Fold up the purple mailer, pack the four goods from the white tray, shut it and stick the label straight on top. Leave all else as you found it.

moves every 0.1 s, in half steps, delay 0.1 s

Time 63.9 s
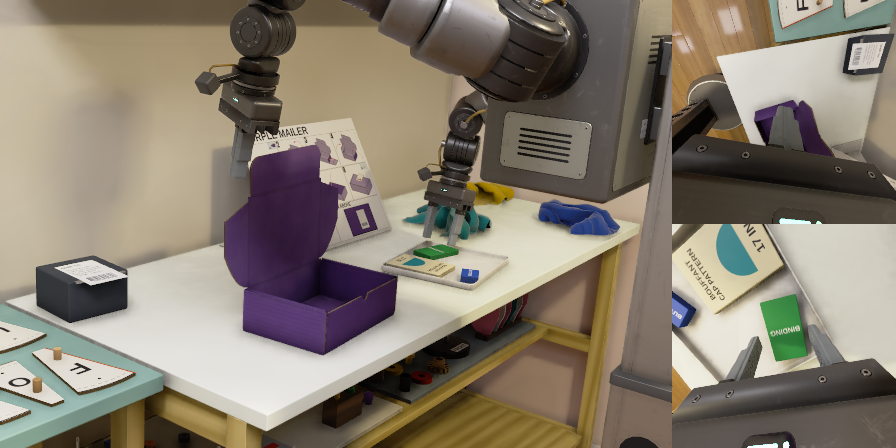C515 R565639740483597485434500575062e611531714 L465572576486599509449485585000e461482515

R500522500
R500508500500500500497
R500500500
R500500500500500500497
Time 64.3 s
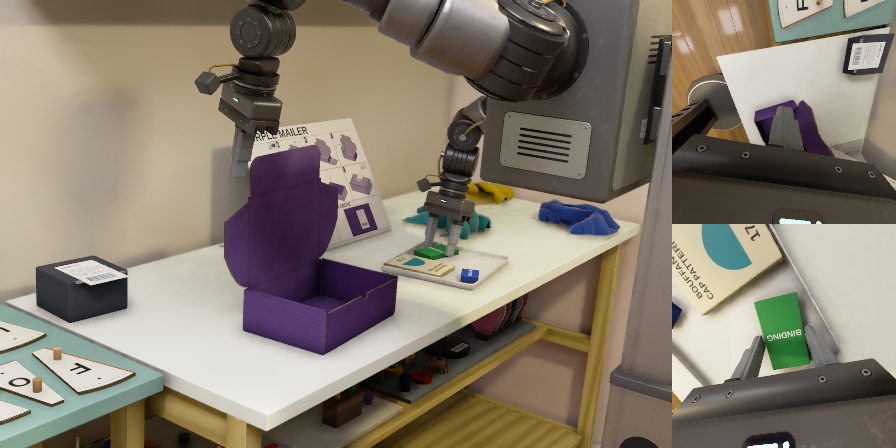C515 R565645740483597484434501575056e609536713 L465572576486599509449485585000e461482515

hold
R500500500500500500497
hold
hold
R500454500
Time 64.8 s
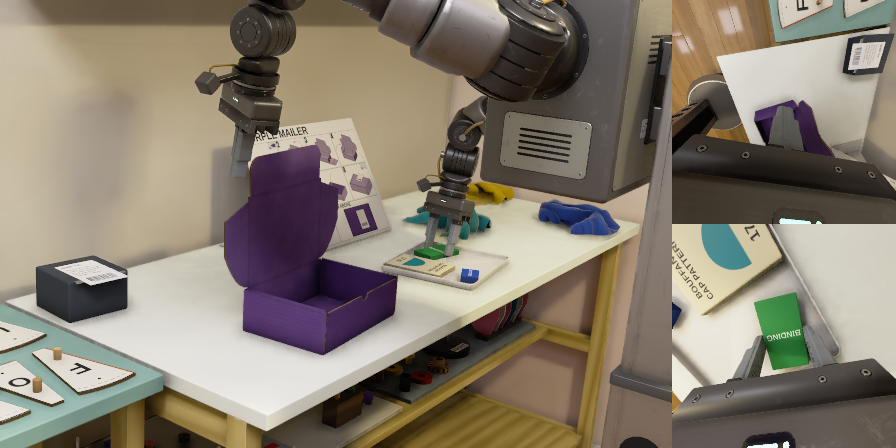C515 R565645740483597484434501575053e609536713 L465572576486599509449485585000e461482515

R500408497
R497378497
R494382484500504500500
R478404458500514500500
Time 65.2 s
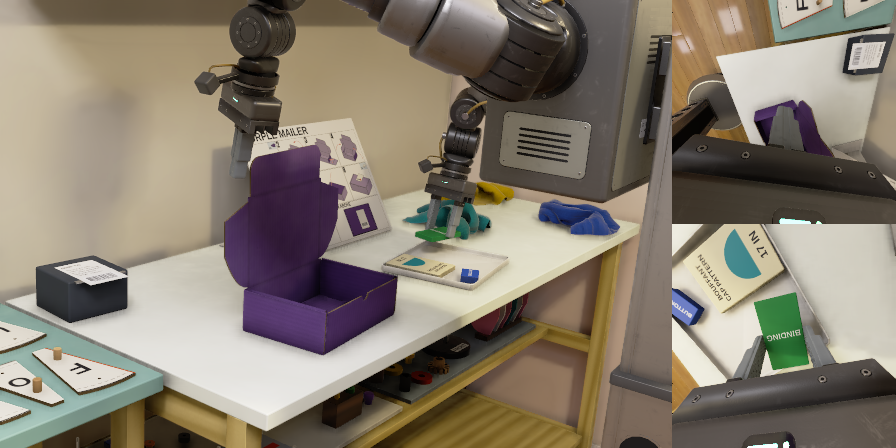C515 R565631740483597485434500575053e615525715 L465572577486599509449485585000e461482515

R462434430499524498500
R450466409499532498500
R445484400500536500500
R446496394500538500500
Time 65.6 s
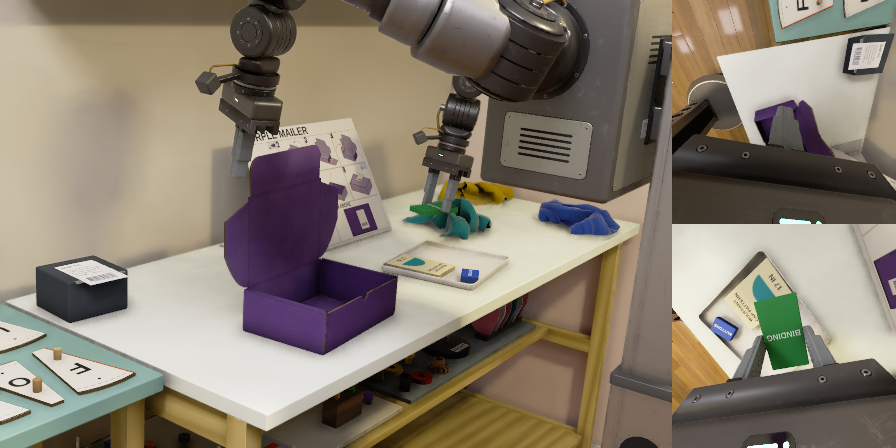C515 R559616728481597487445500584053e621517716 L466572576486599509449485585000e461482515

R444498395498538501500
R444498395498538501500e453506497
R444498395500538500500
R443498394500538500500
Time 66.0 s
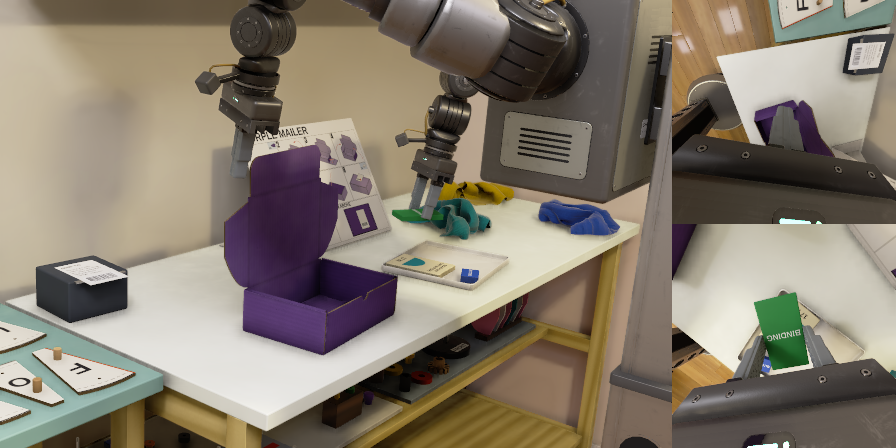C515 R548616707479597493468500595053e617518716 L466572576485599509449485585000e461482515

R444498395498536501500
R444498395498536501500
R444498395497538500500
R443500394499538498500e388510463
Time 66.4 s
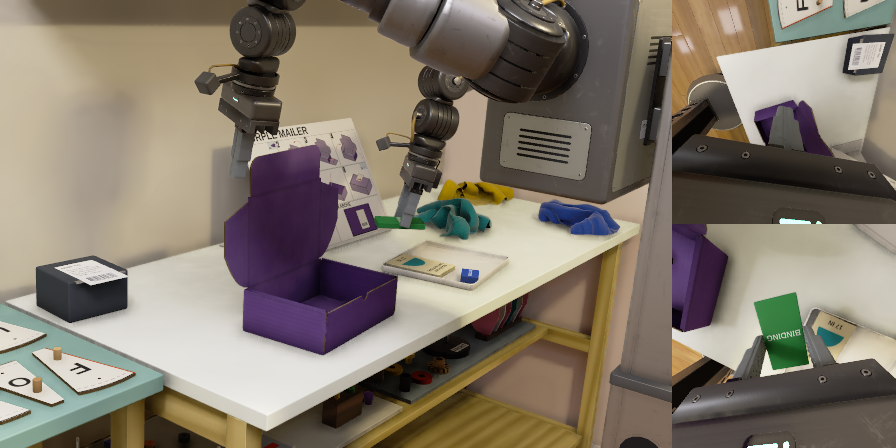C515 R536615684477597499496500600053e597521712 L465572576485599509449485585000e461482515

R443498397500538500500e381502451
R440498396500538500500e379506439
R440498399500538500500e380506428
R437498399500538500500
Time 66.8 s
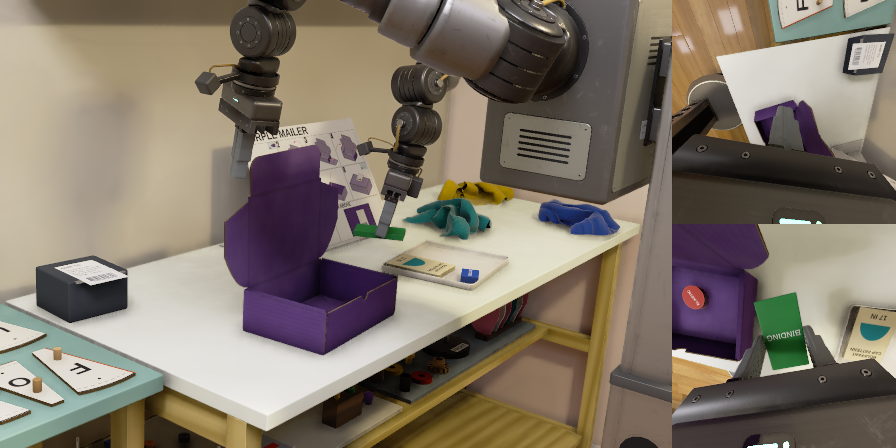C515 R524615663478597504522501598053e573522700 L465572576486599509449485585000e461482515

R439500402500538500500
R441508404500536500500
R447526414500532500500e414518405
R464562441500522500500e444536429
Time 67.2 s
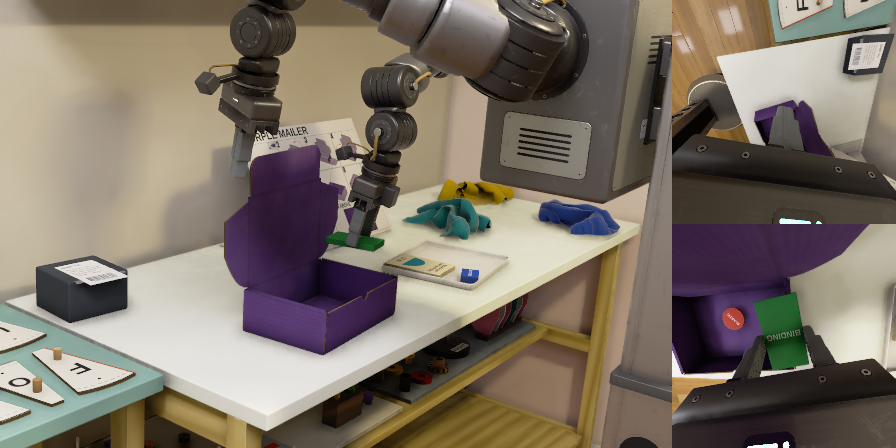C515 R514615646479597509543501590053e558524687 L465572576486599509449485585000e461482515

R484596474
R499616496
R503614503
R503588503501500502500
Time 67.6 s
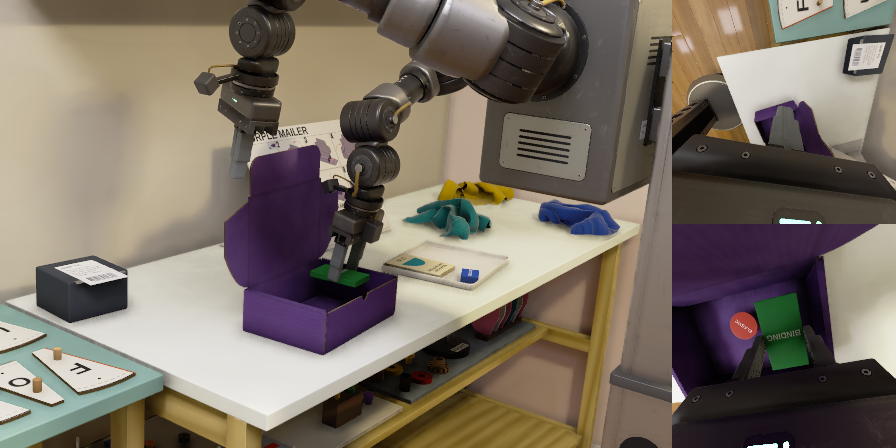C515 R509634638481598511552500586053e551539675 L465572576486599509449485585000e461482515

R503556503
R501524502
R501508502
hold
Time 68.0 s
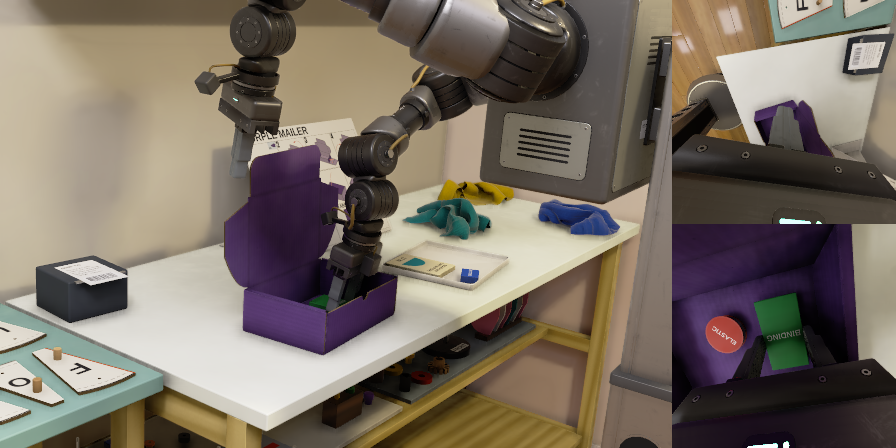C515 R509644639481597512552500586053e552544674 L465572576486599509449485585000e461482515

hold
hold
R500500500500500500512
hold
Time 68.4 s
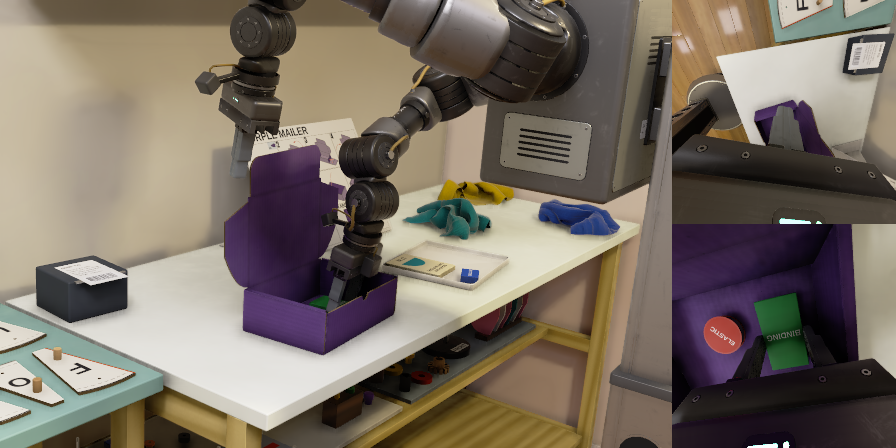C515 R509645639480597512552500586053e552544674 L465572576486599509449485585000e461482515

hold
hold
hold
hold
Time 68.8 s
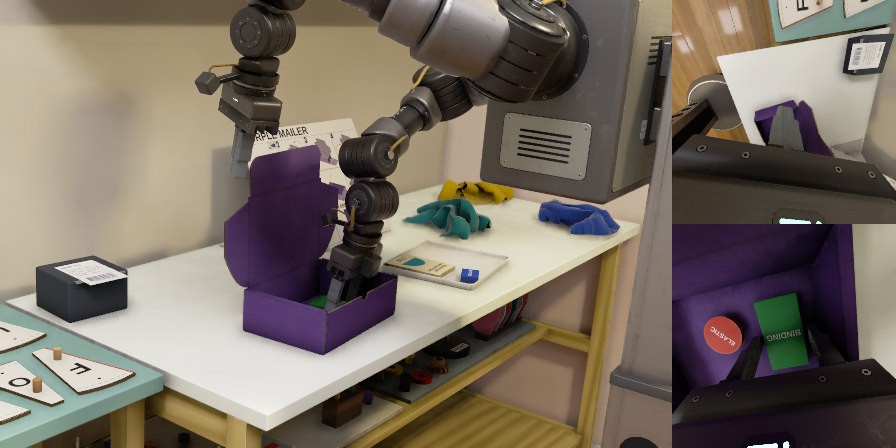C515 R509645639480597512552500586065e552544674 L465572576486599509449485585000e461482515

R500474500
R500430500
R500394500e491424520
R500380500e491412520
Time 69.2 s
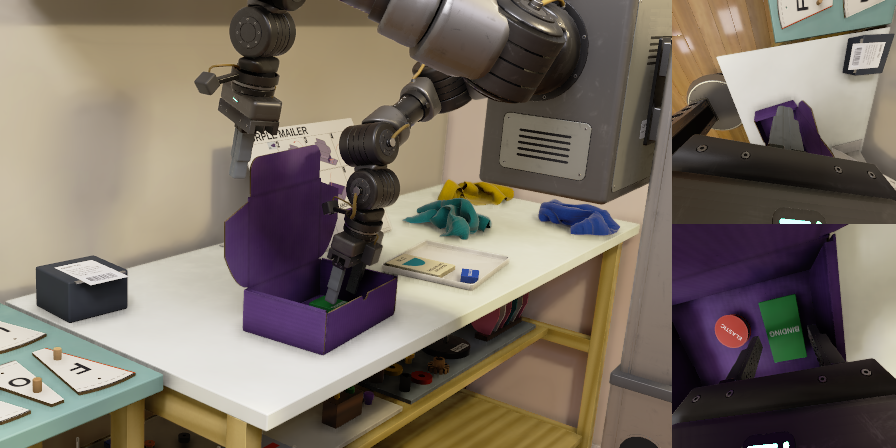C515 R509636639480597512552500586065e552541675 L465572576486599509449485585000e461482515

R516394513499498498497e506424529
R541422534497494497500e531438553
R567456556499490496500
R584482573499488496500
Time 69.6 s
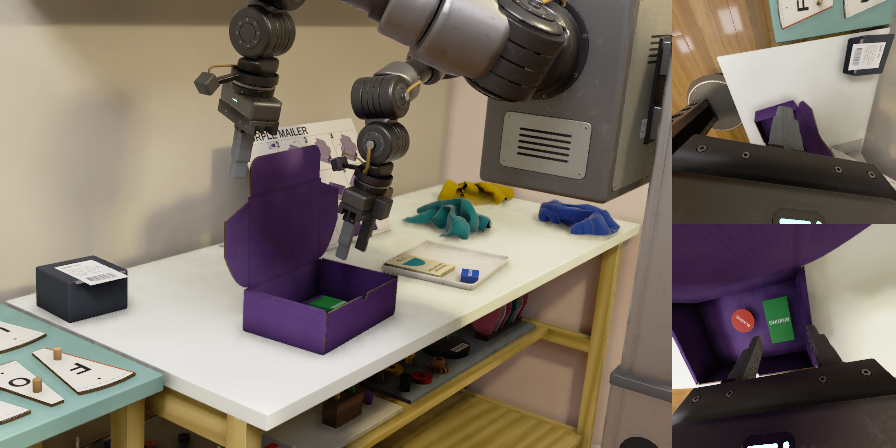C515 R514618643481598510549501587062e553526682 L465572576486599509449485585000e461482515

R591498578499486496500
R594504578498486494500
R592506577498486494500
R592504577498486494500
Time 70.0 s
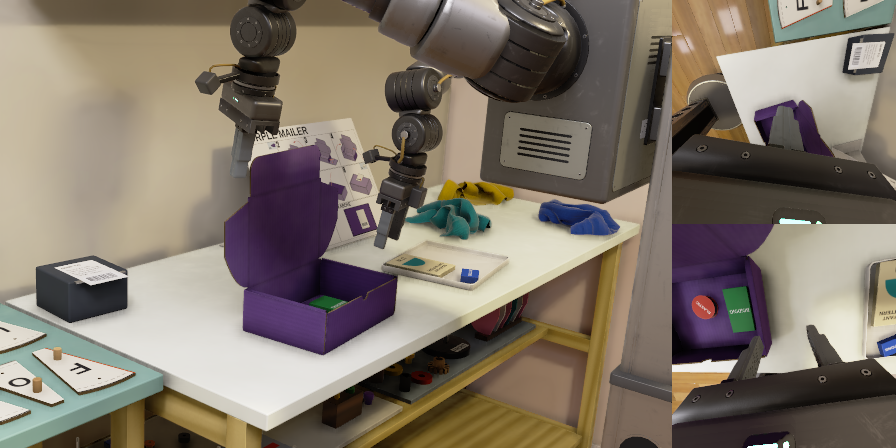C515 R531617658483598508541500591062e569523697 L465572577486599509449485585000e461482515

R592504577499486496500
R592504577499486496500e619490552
R592506577499486496500e624488546
R592504577498486494500
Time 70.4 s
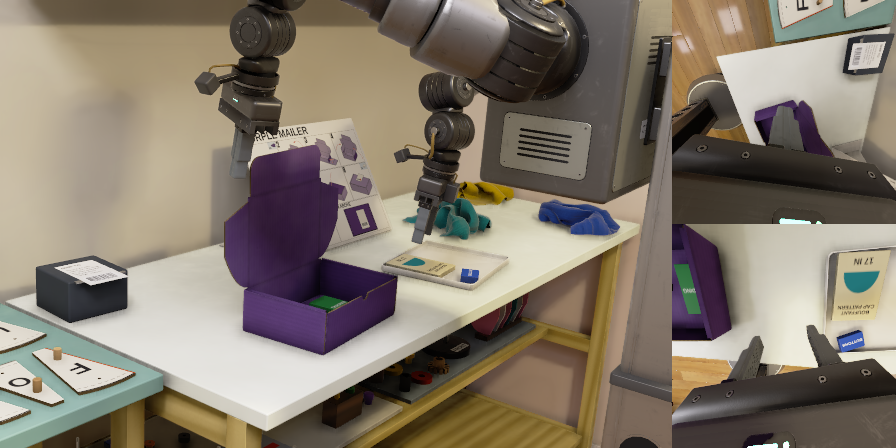C515 R552618675485599505531500595062e598522712 L465572576486599509449485585000e461482515

R591504575498486494500
R591504578499486496500
R588514575499486496500
R582534570499488496500
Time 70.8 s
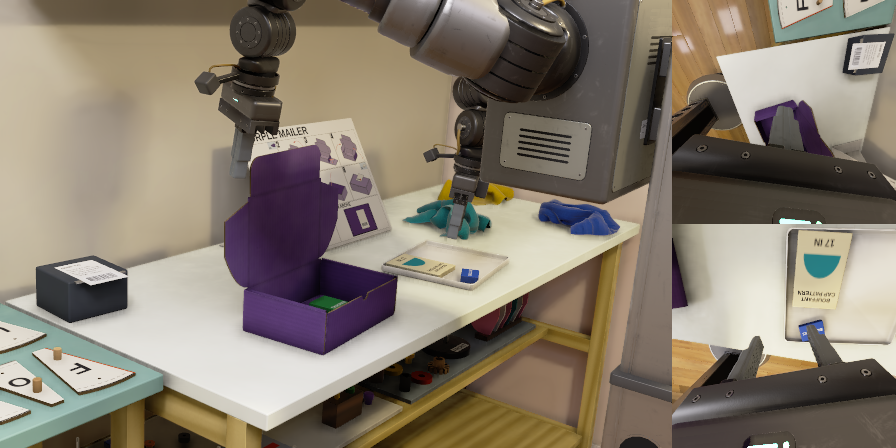C515 R567619689488599503523500597062e618521716 L465572576486599509449485585000e461482515

R565562553497490497500
R536592530499494498500e519538495
R512586511
R501550502
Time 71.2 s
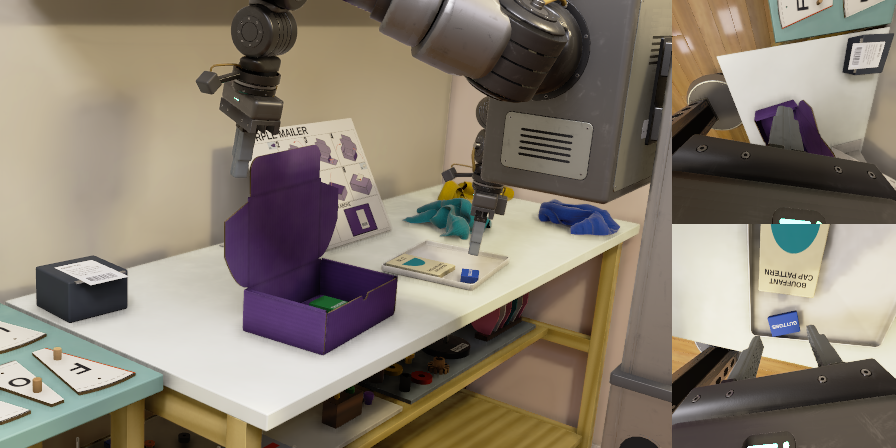C515 R578634698490599501517501599062e631527715 L466572576485599509449485585000e461482515

hold
hold
hold
hold
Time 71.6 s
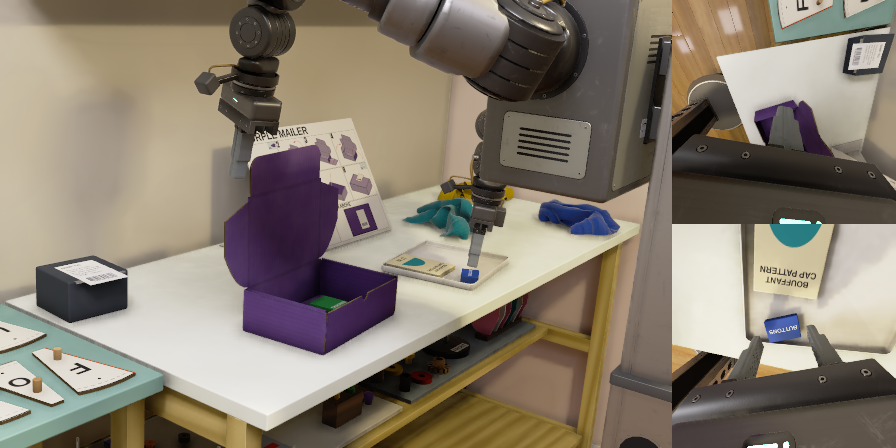C515 R578636698490599501517501599062e631528715 L466572576486599509449485585000e461482515

hold
R497500500
R497500500
hold
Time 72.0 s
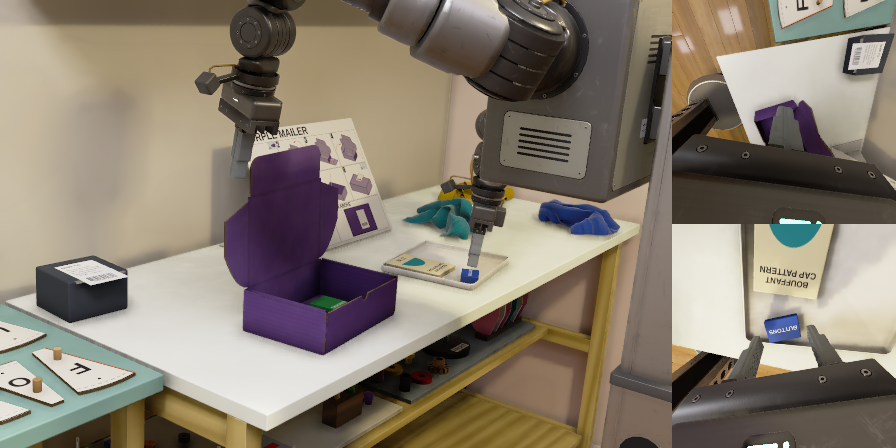C515 R578636698490599501517501599062e631528715 L465572576486599509449485585000e461482515

hold
hold
hold
R502518499
R503536497500502500497
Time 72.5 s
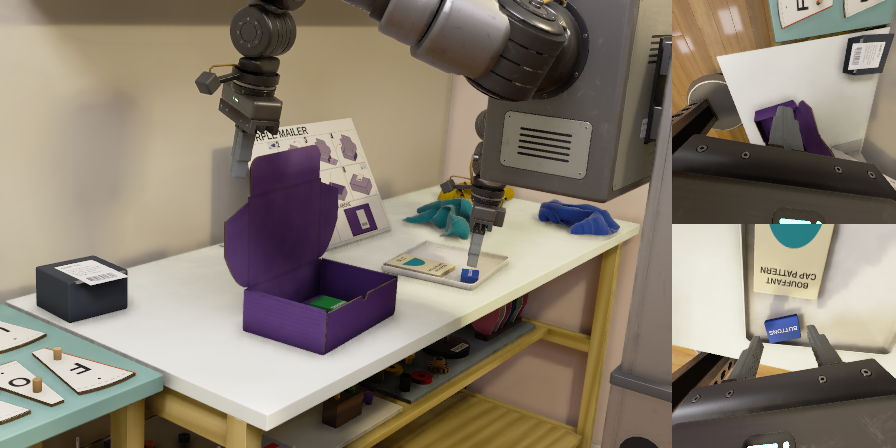C515 R578636698490599501517501599062e630528715 L465572576486599509449485585000e461482515

R503544497
R500538500
R500524500500500500497
hold
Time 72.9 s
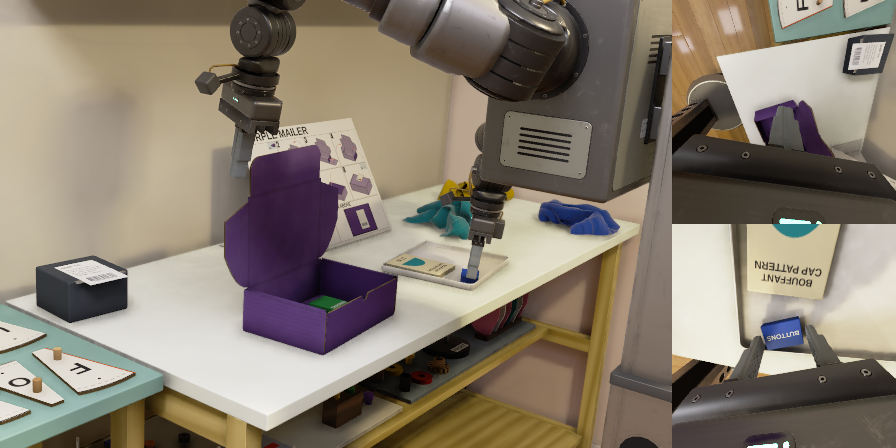C515 R578643698490599501518501598059e628533715 L465572576486599509449485585000e461482515

R500500500500500500497
R500498500
R500498500501500502497
hold
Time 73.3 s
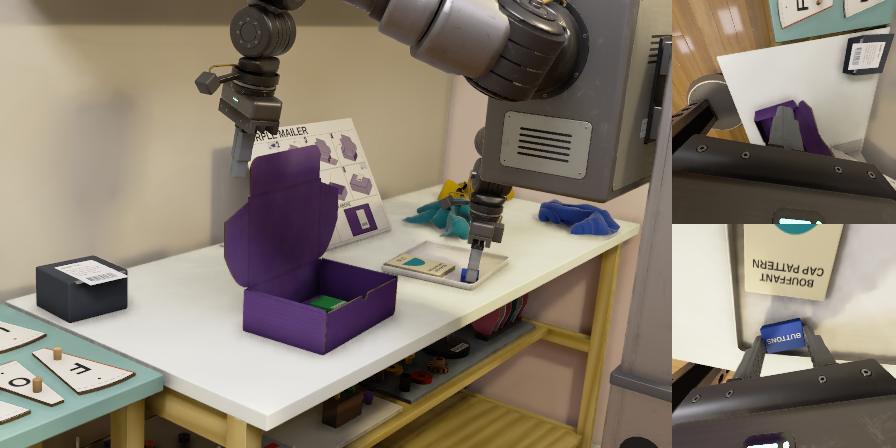C515 R578644698490599501518501598052e628533714 L465572576486599509449485585000e461482515

R500500500500500500500
hold
hold
hold
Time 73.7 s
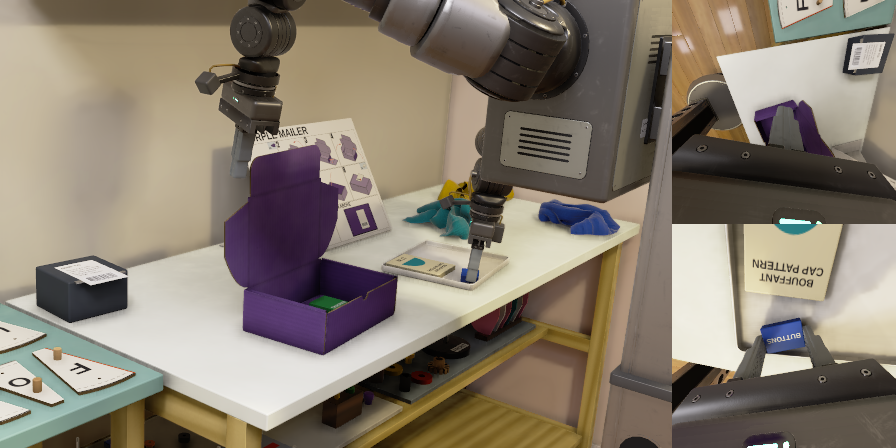C515 R578645698490599501518501598052e628534714 L465572576486599509449485585000e461482515

R502454499
R502408499
R497380497
R490382488500502500500e512440505
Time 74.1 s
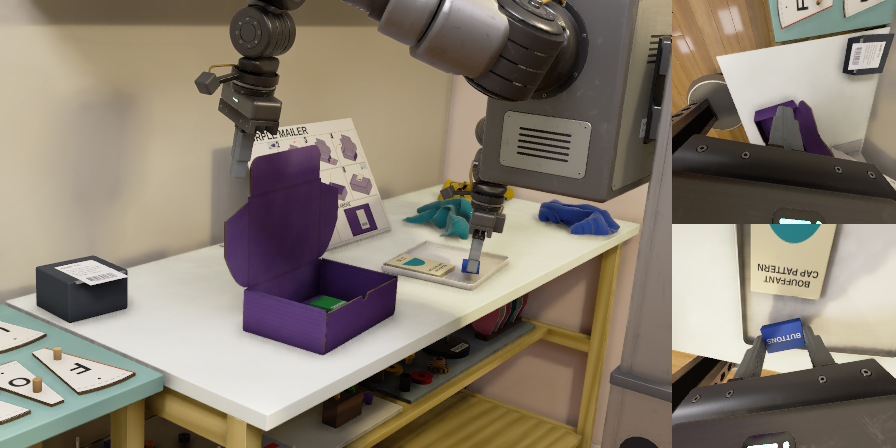C515 R578636698489599501518501598052e631529715 L465572577486599509449485585000e461482515

R468404464500504500500e471450506
R446434441499508498500
R428466422500510497500
R418484414500512497500
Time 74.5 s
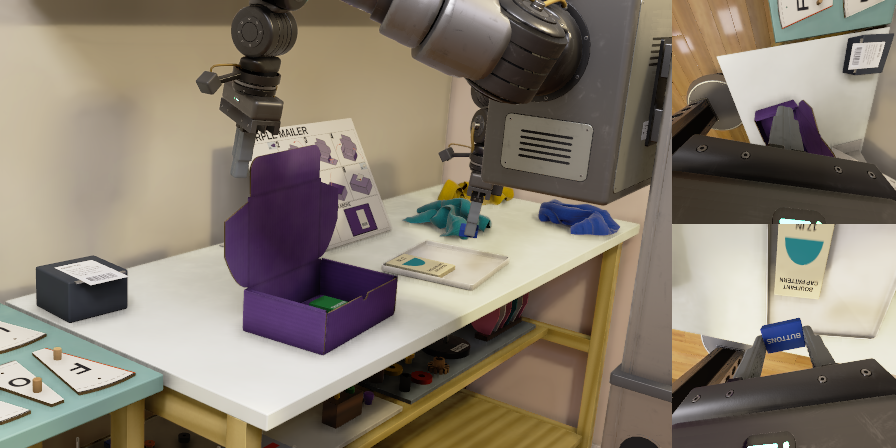C515 R573617691489599502520501598052e627520716 L466572576485598509449484585000e461482515

R417496410500512500500
R419498409500512500500e359502471
R419498409500512500500
R419498412500512500500
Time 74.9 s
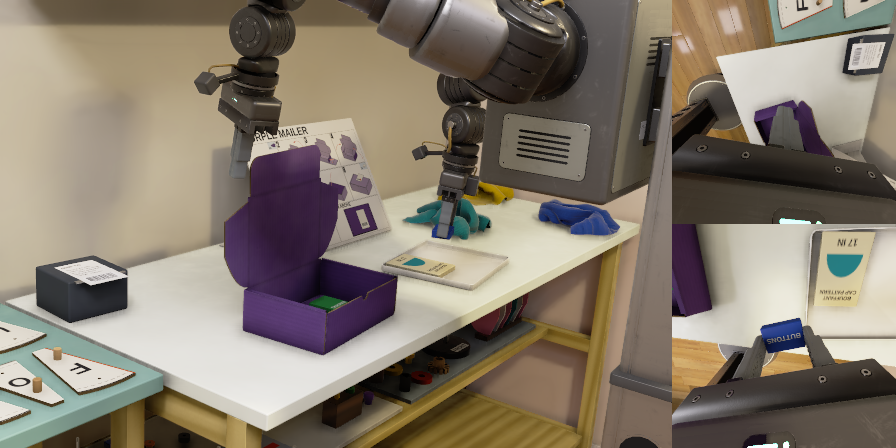C515 R557616674490599503528500596052e601520713 L465572576486599509449485585000e461482515

R419498412498512501500
R419498412498512501500
R419498412500512500500e386498428
R422498412500512500500
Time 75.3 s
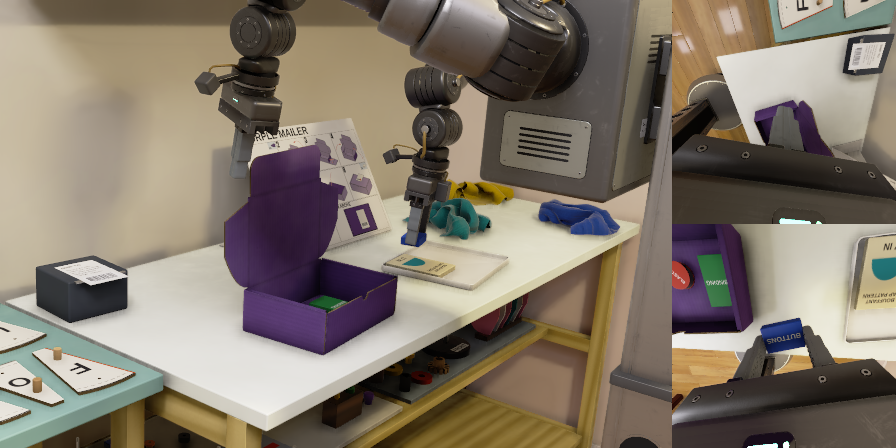C515 R541615656490599503536501593052e576521702 L465572576486599509449485585000e461482515

R417496410500512500500
R420496410500512500500e406482409
R419498412500512500500e412476404
R419498412501512502500
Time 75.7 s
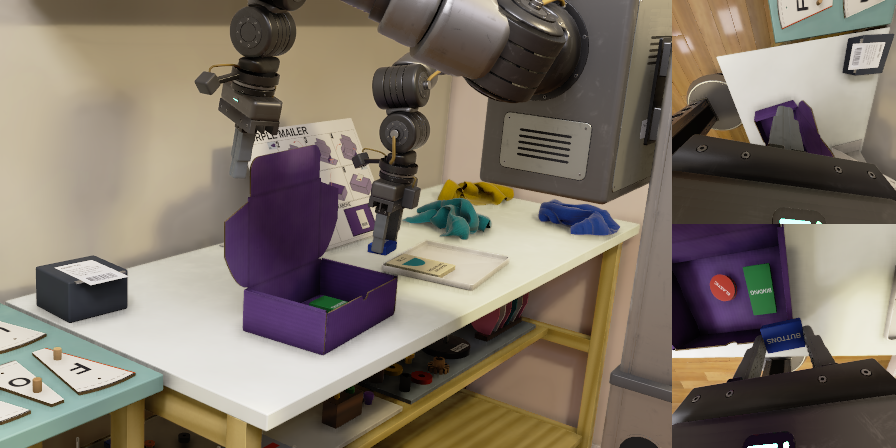C515 R525615639491600504544500590052e555521685 L465572576485599509449485585000e461482515

R421508415501510502500
R429524421498510501500
R454562447
R479596478
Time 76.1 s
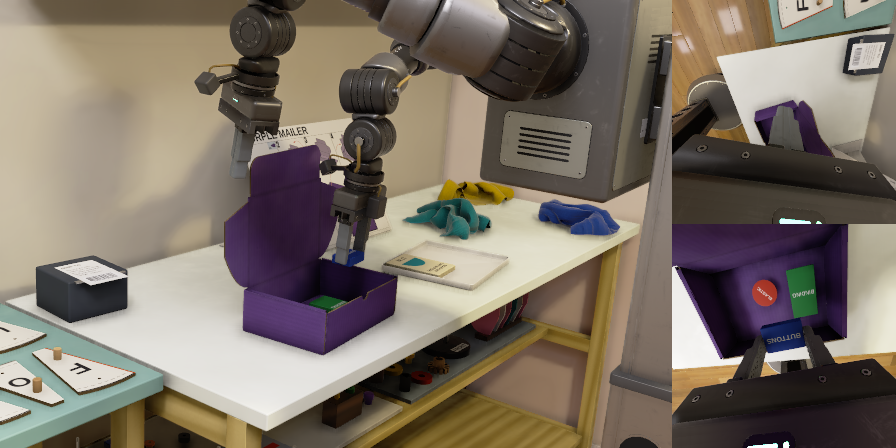C515 R508618620491599505551500586052e541524663 L465572576486599509449485585000e461482515

R497618497
R501616504501500502500
R504590505
R503558503
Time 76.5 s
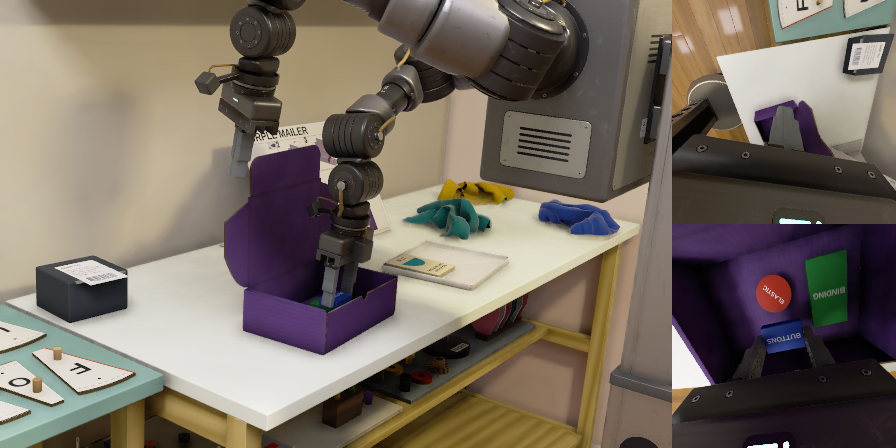C515 R507637619491599505552500586052e541536659 L465572576486599509449485585000e461482515

R501526502
hold
hold
hold
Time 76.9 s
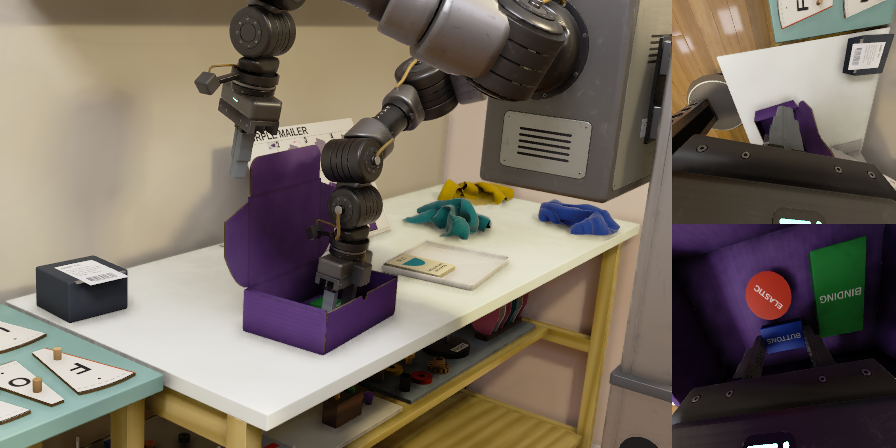C515 R507645619491599505552500586052e542542657 L465572576486599509449485585000e461482515

hold
hold
hold
R503500500
hold
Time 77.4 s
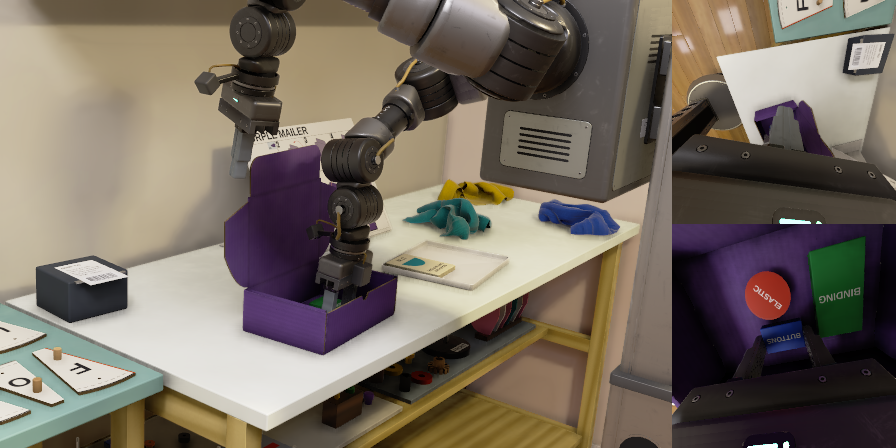C515 R507645619491599505552500586052e542542657 L465572576486599509449485585000e461482515

hold
hold
R500498500500500500512
hold
hold
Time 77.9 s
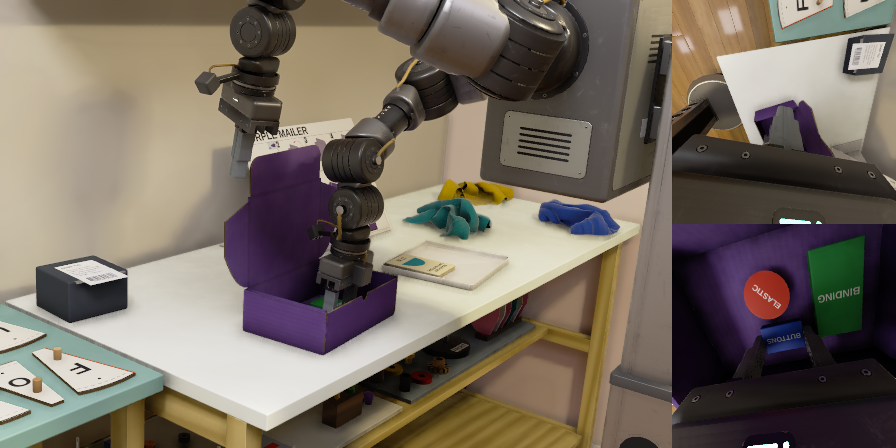C515 R507645619491599505552500586052e542542658 L465572576486599509449485585000e461482515

hold
R500492500
R500454500
R500410500
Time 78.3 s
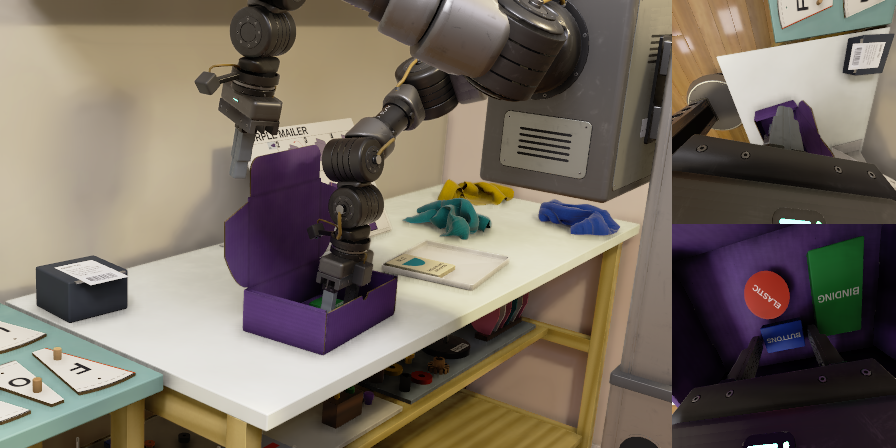C515 R507644619491599505552500586064e542542658 L465572576486599509449485585000e461482515

R500384500
R505384506500500500540
R518410534
R535440567501500502500
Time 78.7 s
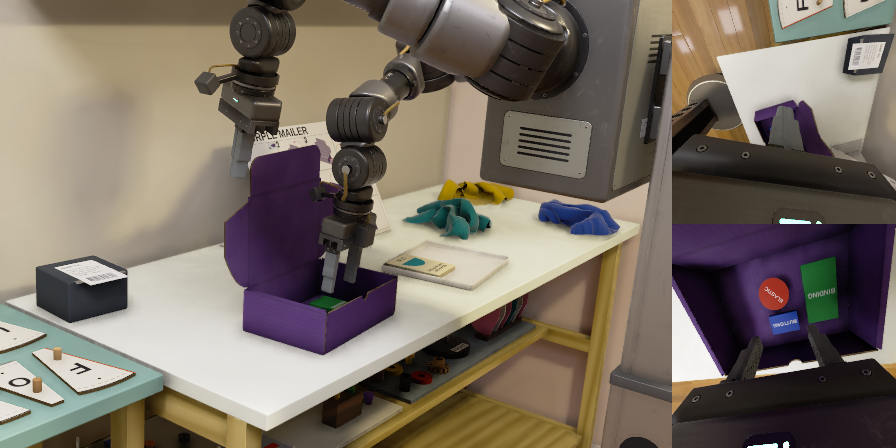C515 R508622620490599505552501586072e542525665 L465572576486599509449485585000e461482515

R548474595503500503500
R554492606
R557504609503500503500
R555504607503500503500
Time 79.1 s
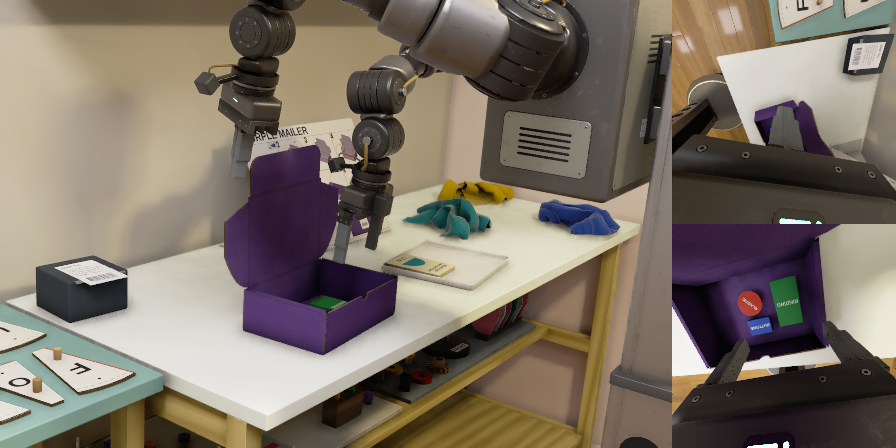C515 R517617638488599506552501586104e554522683 L465572576486599509449485585000e461482515

R555504607503500503500
R554502609503500503500e589488579
R555504607503500503500e593486574
R557504609503500503500
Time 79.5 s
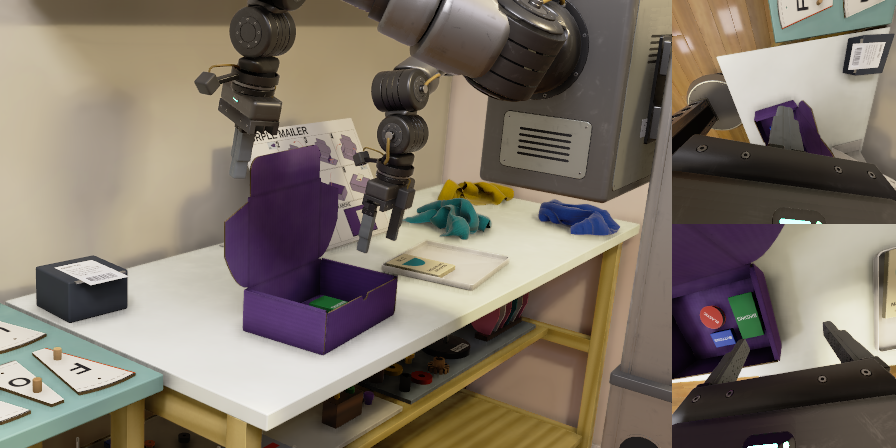C515 R526618657486599508551500586104e566521695 L465572576486599509449485585000e461482515

R555504607503498503500
R555502607504498505500
R555502607
R555504607503500503500
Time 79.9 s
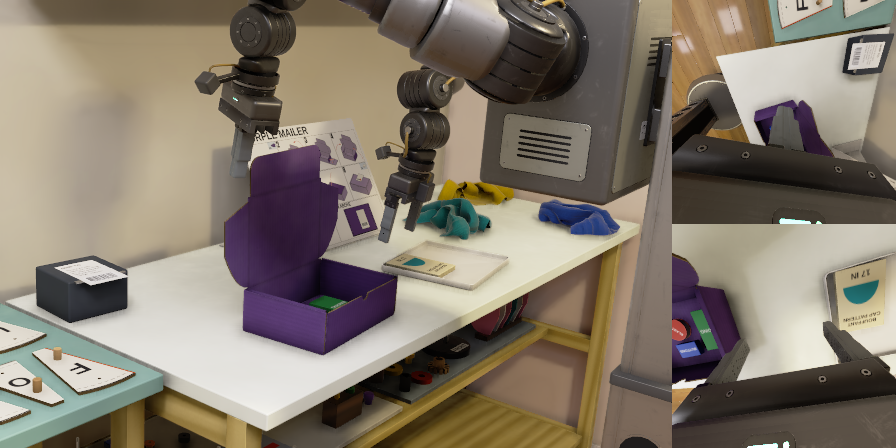C515 R536618678483598509551500586104e587520708 L465572576486599509449485585000e461482515

R554504609504500505500e606494531
R554508606e600496523
R550522601503500503500e589506517
R544546588503500503500e567520509
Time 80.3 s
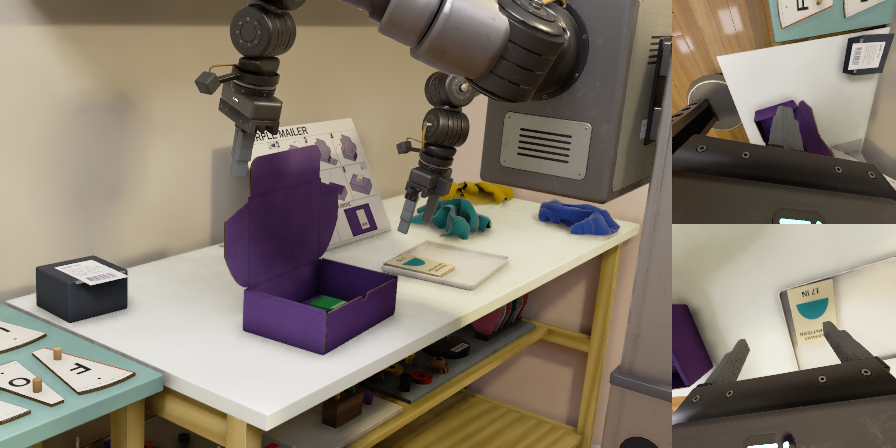C515 R549620702481597511550500586104e612520715 L465572576486599509449485585000e461482515

R530578558e533538502
R515594527501500502500
R502572506
R497532500
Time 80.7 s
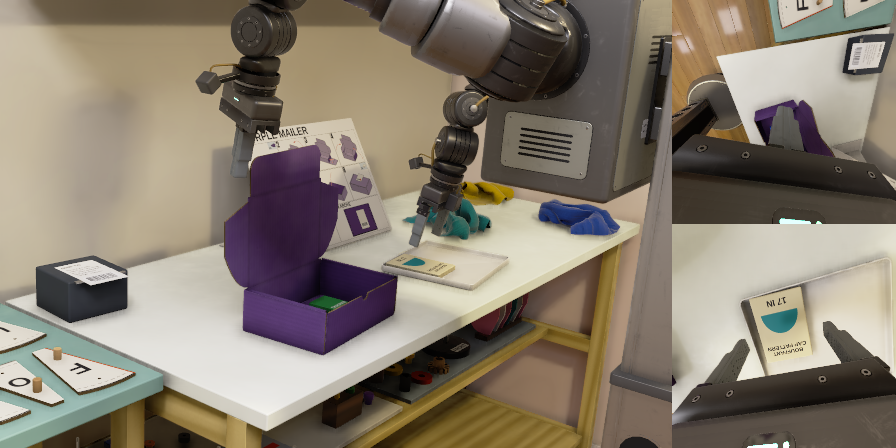C515 R554632712480597512550500586104e615526715 L466572576485599509449485585000e461482515

hold
hold
R502498499
hold
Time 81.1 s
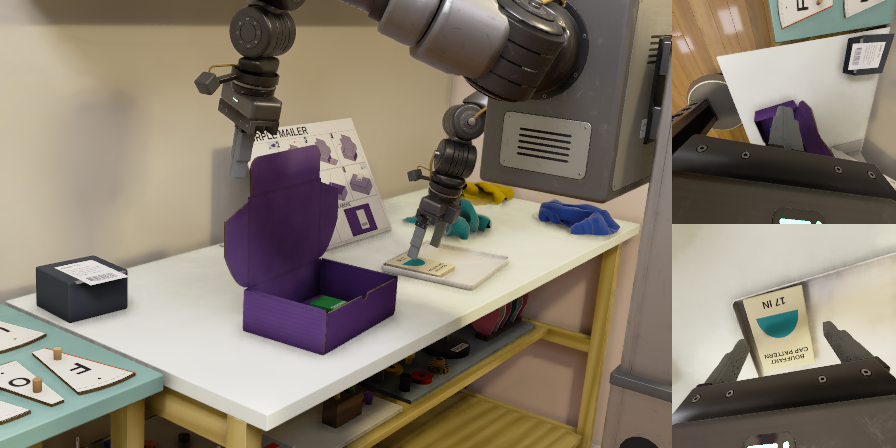C515 R554636712479597512550500586104e614529715 L465572576486599509449485585000e461482515

R500502500500500500496
R499516496
R498532491
R499542493
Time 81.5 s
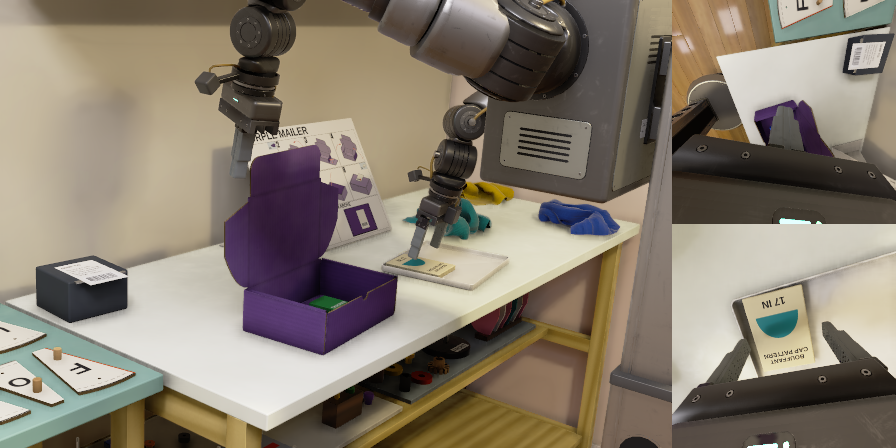C515 R553638712479597512550500586100e614531714 L465572576486599509449485585000e461482515

R499542496
R500528500
hold
R500500500
